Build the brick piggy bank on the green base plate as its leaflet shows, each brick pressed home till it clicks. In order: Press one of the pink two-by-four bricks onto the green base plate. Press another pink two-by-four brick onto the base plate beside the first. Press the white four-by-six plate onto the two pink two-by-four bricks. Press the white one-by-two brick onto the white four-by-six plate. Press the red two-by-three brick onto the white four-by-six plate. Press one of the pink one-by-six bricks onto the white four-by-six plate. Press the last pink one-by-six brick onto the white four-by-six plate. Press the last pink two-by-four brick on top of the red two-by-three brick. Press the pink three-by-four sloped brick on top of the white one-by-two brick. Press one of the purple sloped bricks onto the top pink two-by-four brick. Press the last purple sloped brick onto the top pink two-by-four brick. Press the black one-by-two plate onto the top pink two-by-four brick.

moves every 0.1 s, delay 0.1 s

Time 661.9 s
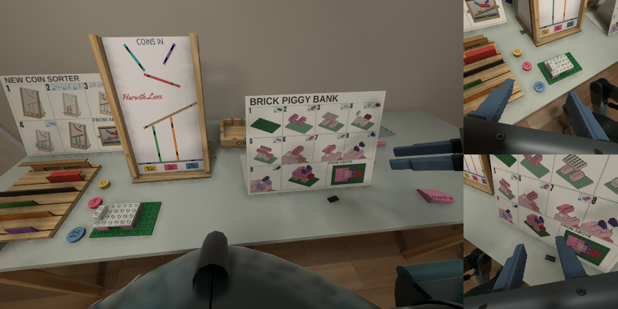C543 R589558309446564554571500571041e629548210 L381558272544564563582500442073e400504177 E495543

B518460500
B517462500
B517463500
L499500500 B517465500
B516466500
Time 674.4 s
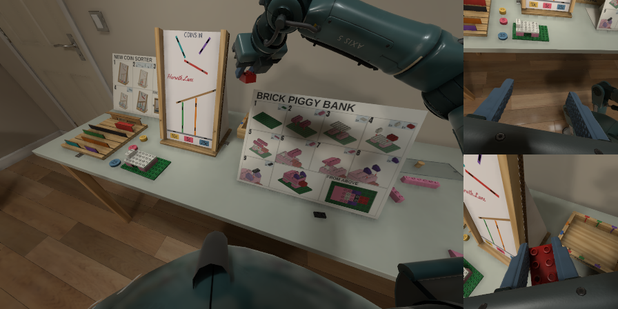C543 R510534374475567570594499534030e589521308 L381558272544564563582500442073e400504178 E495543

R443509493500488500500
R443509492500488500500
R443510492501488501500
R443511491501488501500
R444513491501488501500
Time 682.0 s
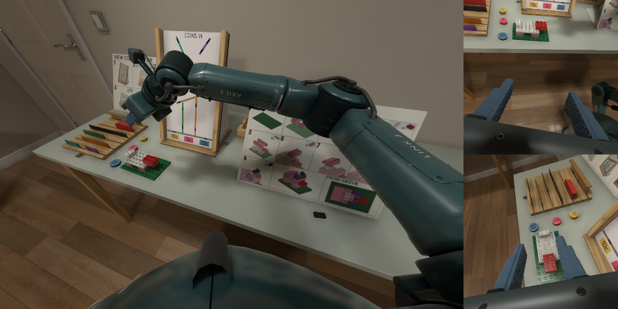C543 R438554348427560532540500592041e548535317 L381558272544564563582500442073e400504178 E495543

R549495481
R549497480
R549499480
R549499480
R549499480
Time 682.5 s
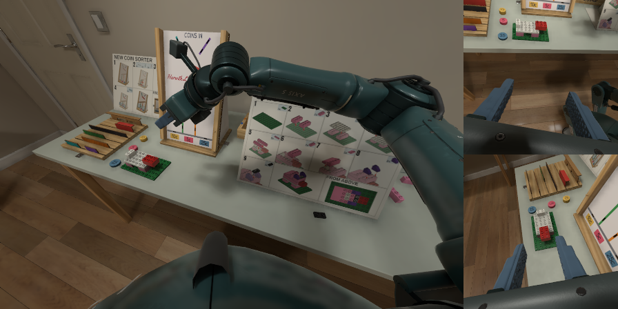C543 R464551338427560532540499592041e575534315 L381558272544564563582500442073e400504178 E495543

R549499480
R549500480e546501478
R549500480499500499500e547500474
R545499482e543500472
R540499484
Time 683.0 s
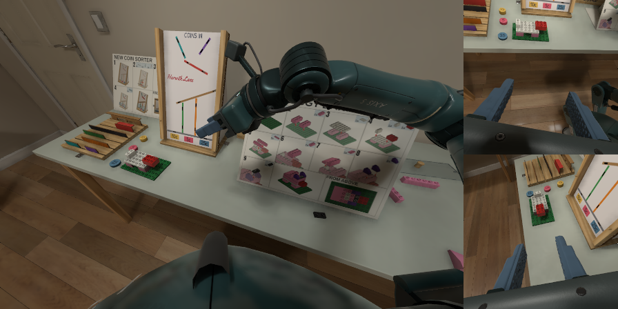C543 R489550327427561532540500591041e600534305 L381558272544564563582500442073e400504178 E495543

R531499488
R520500492
R510501496
hold
hold
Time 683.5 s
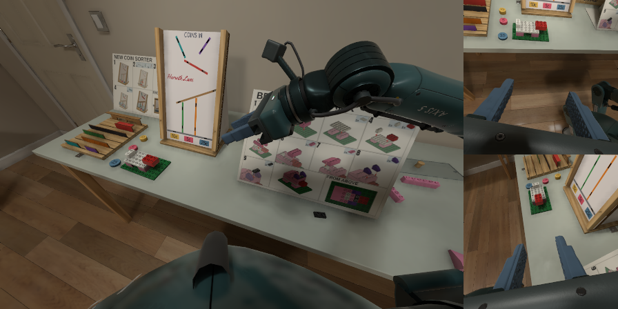C543 R502549322427561532540500592041e613535294 L381558272544564563582500442073e400504178 E495543

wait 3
B501497497
B502492491
B502487484
B503482479
B504477473
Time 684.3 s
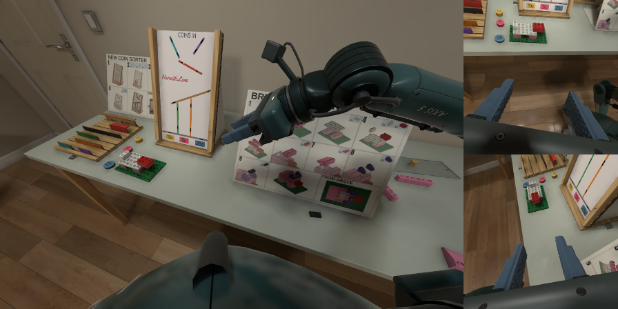C543 R501549322427561532540500592041e613535294 L381558272544564563582500442073e400504178 E495543

B504472469
B504468464
B505466461
B505465459
B505463457
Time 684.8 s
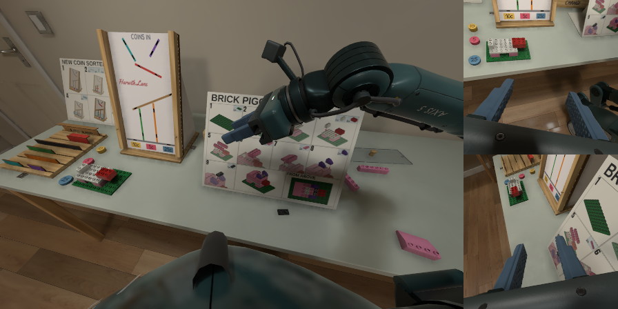C543 R501549322427561532540500592041e613535294 L381558272544564563582500442073e400504178 E495543

B505463457
B505463457
B505464458
B505466461
B505469464
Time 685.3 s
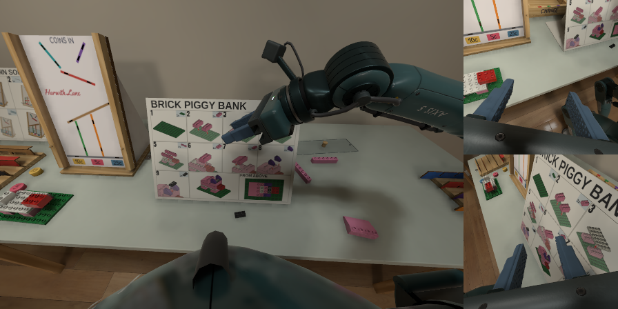C543 R501549322427561532540500592041e613535294 L381558272544564563582500442073e400504178 E495543

B504472468
B503476473
B503481479
B502487485
B501493491
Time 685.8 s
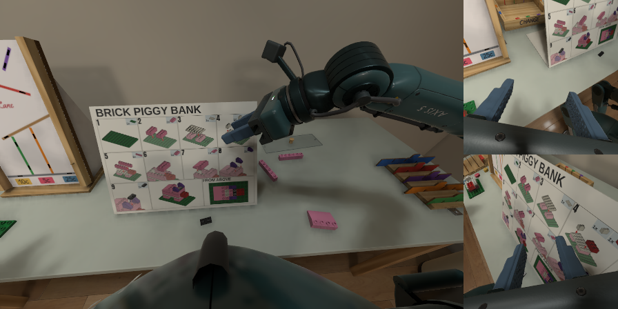C543 R501549322427561532540500592041e613535294 L381558272544564563582500442073e400504178 E495543

hold
hold
hold
hold
hold
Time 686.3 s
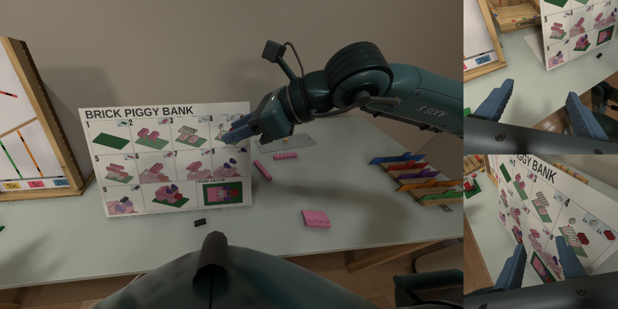C543 R501549322427561532540500592041e613535294 L381558272544564563582500442073e400504178 E495543

R510502499500498500500
R523504498500496500500
R536507496500495500500
R543509495500493500500
R546513498500492500500
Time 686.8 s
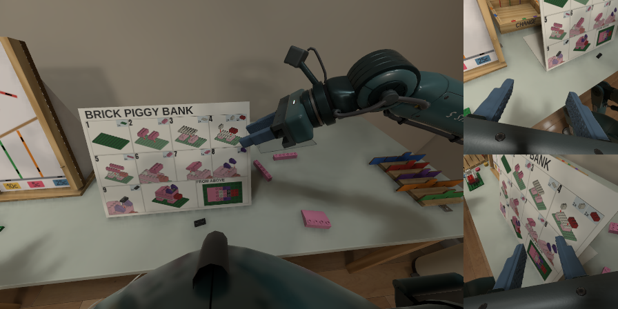C543 R513551320425561527534500594041e620538286 L381558272544564563582500442073e400504178 E495543

R546516504500492500500
R542522513500491500500
R536527522501491500500
R530530529501491499500
R526531532500491499500
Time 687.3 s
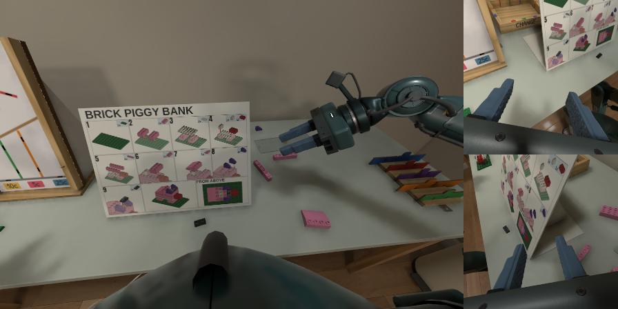C543 R535562326421560515519500598041e631543267 L381558272544564563582500442073e400504178 E495543

R522531534500491499500
R520532537501491500500
R518532537501491500500e486511526
R518533537500492499500
R520532537500492499500
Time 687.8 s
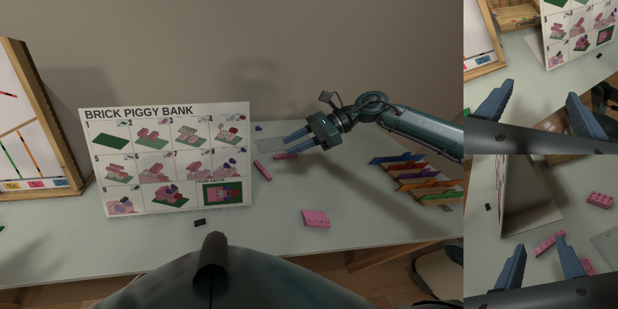C543 R546579345420560502502500600041e626549276 L381558272544564563582500442073e400504178 E495543

R521532536500492499500
R521529533501492500500
R520526528501493500500
R516520520500495499500
R511514511500497499500
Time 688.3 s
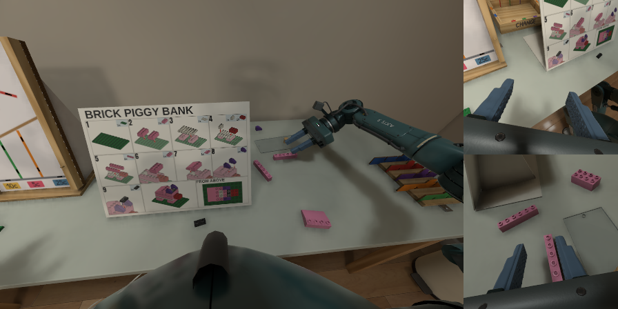C543 R557593361420559490488500599041e614556291 L381558272544564563582500442073e400504178 E495543

R506507505
hold
hold
hold
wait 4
R495504499500501500488
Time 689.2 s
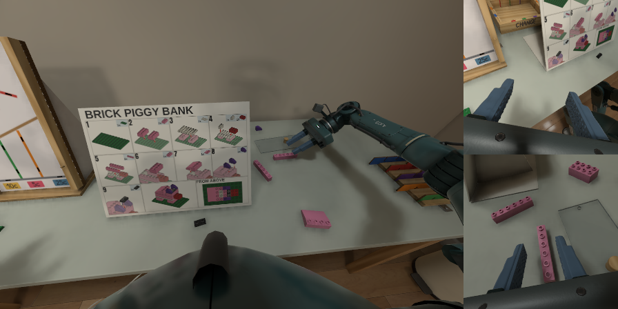C543 R559596363421560489486500599041e610557295 L381558272544564563582500442073e400504178 E495543

R490509499
R490515499
R492518499
R496518499
R499513500
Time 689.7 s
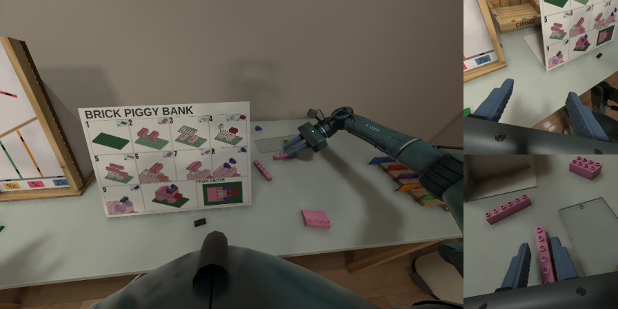C543 R555601363421560490487500599029e609560295 L381558272544564563582500442073e400504178 E495543

R500507500
hold
hold
R500499500500500500471
hold
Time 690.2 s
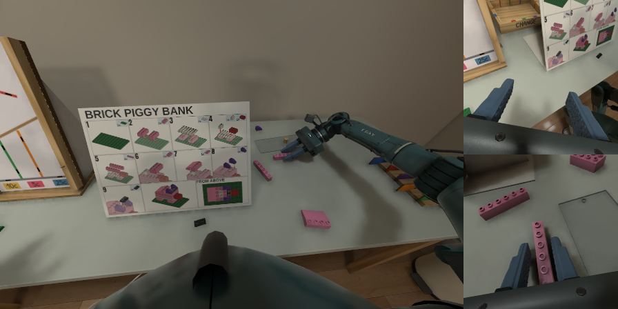C543 R555605363421560490487500599029e609561295 L381558272544564563582500442073e400504178 E495543

hold
hold
hold
hold
R501489500
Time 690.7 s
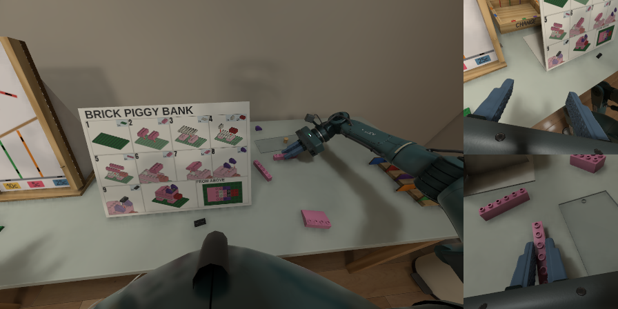C543 R555605363421560490487500599014e609561295 L381558272544564563582500442073e400504178 E495543

R500477501500501500500
R500463501500504500500
R499456501500506500500
R499450500500507500500
R499448500500508500500e513479491
